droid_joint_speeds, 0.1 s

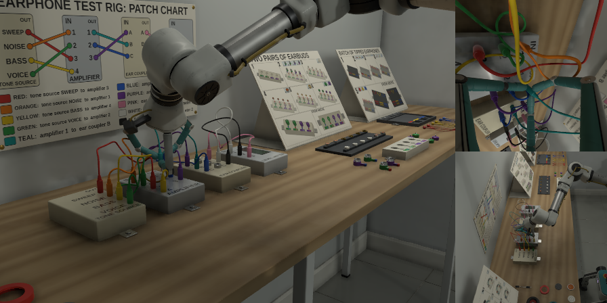R joints 111 18 -124 92 66 -72 115, 780 -114 49, 49 -31 -81, 69 -43 59, 10, tips 0 -16 165, 8 4 165, -9 4 166. Torso joints 257. Base. Camera 66 516 318, 62 -75 -25, -77 -64 0

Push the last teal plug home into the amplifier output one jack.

[-0.05, -0.02, -0.01, -0.07, -0.02, 0.03, -0.02, 1.00, 0.000, 0.000, 0.000, 0.000, 0.000, 0.000, 0.000, 0.000, 0.000, 0.000, 0.000, 0.000, 0.00]
